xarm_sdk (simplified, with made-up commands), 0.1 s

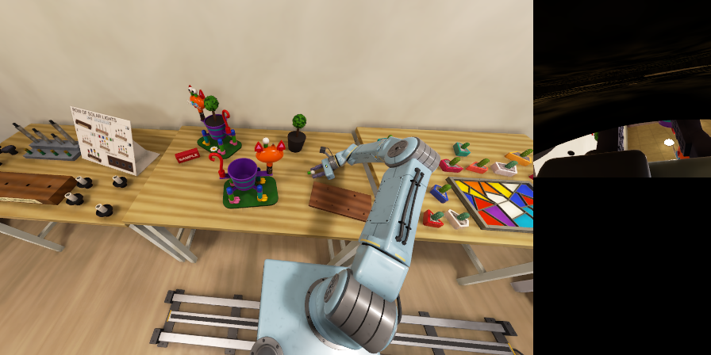R 634 12 16, -9 83 -55, -99 -11 -1, 35. Base. Camera 16 192 694, 63 6 -78, 10 -100 0
arm.set_servo_cartesian([634.5, 12.4, 15.9, -179.4, 56.8, -83.1])
arm.set_gripper_position(412)
base.move(0.0, 0.0, 0.0)

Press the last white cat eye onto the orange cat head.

arm.set_servo_cartesian([632.5, 12.2, 10.9, -179.4, 56.8, -83.1])
base.move(0.0, -0.2, 0.0)
